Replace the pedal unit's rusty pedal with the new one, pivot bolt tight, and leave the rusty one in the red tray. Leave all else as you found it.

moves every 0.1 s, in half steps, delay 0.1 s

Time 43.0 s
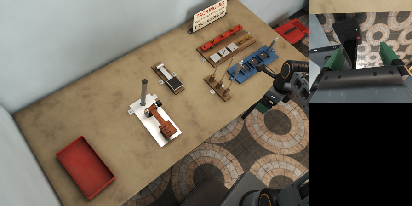C562 R622708365500600500569500572094e616634284

hold
B505500505
B517500519
B533501538
R494502503 B547502555
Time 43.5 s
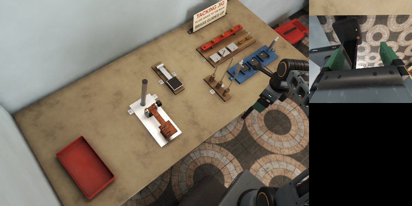C562 R616708367500600500567500574094e614634286

B555503564
R497500500 B556503564
B551503558
B540502544
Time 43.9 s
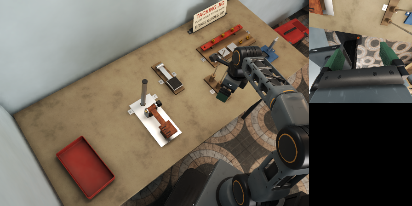C562 R579708378501600500553500585094e594634296

B525501527
hold
R506498500
hold
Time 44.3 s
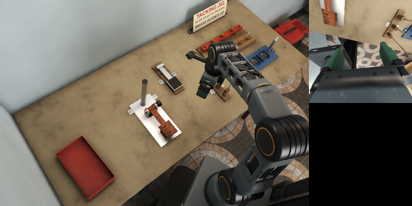C562 R565708380501600500547500588094e582634301

hold
hold
hold
hold
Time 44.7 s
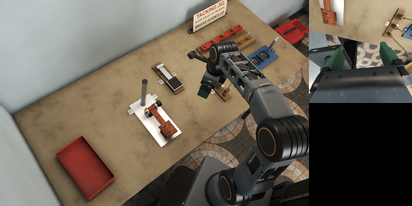C562 R566708381500600500547500588094e582634301

hold
R500502500
R500512500e500514500
R500530500e500530500
R500546500e500542500
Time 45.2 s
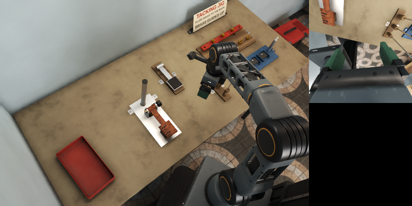C562 R566710381500600500547500588094e582634301

R500554500e500544503
R500552500e500544503
R500546500e500544500
R500542500e500544500
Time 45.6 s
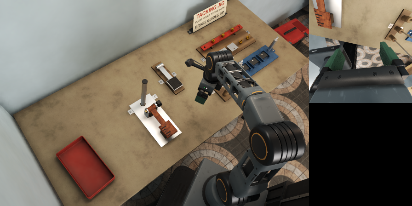C562 R566720381500600500547500588094e582643302

R500542500e500544500
R500536500e500544497
R500524500e502538496
hold
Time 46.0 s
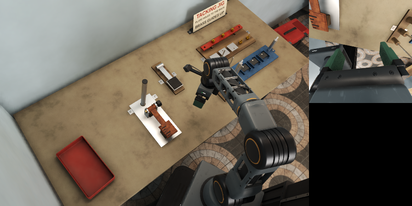C562 R566729380500600500547500588094e582652301

hold
hold
hold
hold
R477508511491484505460
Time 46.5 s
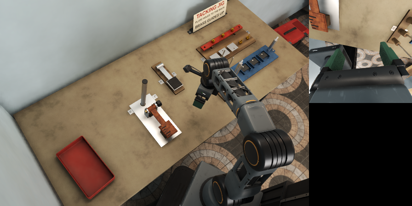C562 R566729381500600500547500588094e582655301

R450516523480466511460
R430524533471452513460
R421528536468446516500
R417532534468444519500
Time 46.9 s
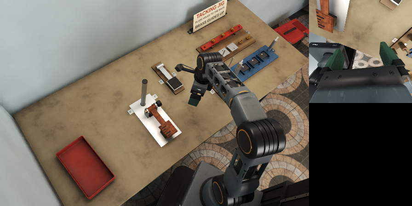C562 R557732385496599487528513595094e579657312

R418534533468444519460
R421536530467444517500
R421540527467444517500
R423550520467446517500
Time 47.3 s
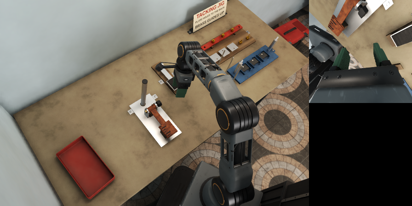C562 R541738392494592462486537592059e570669333

R432556509471450516500
R452560493480464514500
R472556479488480508500
R491534481496492504500
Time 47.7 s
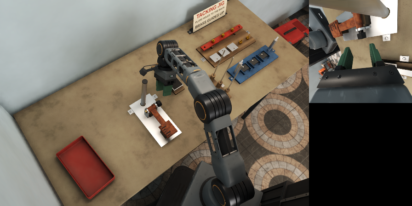C562 R527749394500582443452550572046e559686348

hold
R500502500
R501500501
hold
